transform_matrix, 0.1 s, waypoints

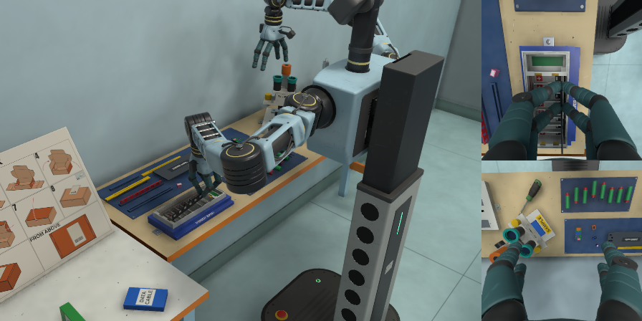R 456 -130 317, 0 0 -100, 0 100 0, 112, tips 19 -66 131, 19 66 131, -19 66 131, -19 -66 131. L 301 348 78, 0 -13 -99, -100 0 0, 0, tips 19 6 131, 19 -8 131, -19 -7 131, -19 7 131. Base. Camera -564 1216 901, 56 -66 -51, -75 -66 3
right matrix: -1.000 0.000 -0.002 0.456 0.000 1.000 -0.001 -0.130 0.002 -0.001 -1.000 0.317; gripper: 0.112; thumb: 0.019 -0.066 0.131; index: 0.019 0.066 0.131; middle: -0.019 0.066 0.131; ring: -0.019 -0.066 0.131
left matrix: 0.003 -1.000 0.005 0.301 -0.991 -0.004 -0.134 0.348 0.134 -0.004 -0.991 0.078; gripper: 0.000; thumb: 0.019 0.006 0.131; index: 0.019 -0.008 0.131; middle: -0.019 -0.007 0.131; ring: -0.019 0.007 0.131
base: 0.000 0.000 0.000

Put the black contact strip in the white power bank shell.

right matrix: -1.000 0.000 -0.001 0.456 0.000 1.000 0.000 -0.130 0.001 0.000 -1.000 0.317
left matrix: -0.022 -0.997 -0.075 0.294 -0.989 0.033 -0.141 0.348 0.144 0.071 -0.987 0.065; thumb: 0.019 -0.002 0.127; index: 0.019 0.005 0.125; middle: -0.019 0.004 0.125; ring: -0.019 -0.004 0.125
